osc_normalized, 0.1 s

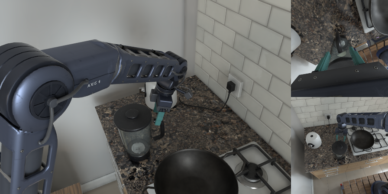R 671 234 1115, -25 9 -96, -33 -94 0, 61. Camera 419 -408 1773, 24 74 -63, 92 -38 -8

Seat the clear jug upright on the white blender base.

[-0.014, 0.006, -0.063, 0.000, 0.000, 0.000, -0.10]
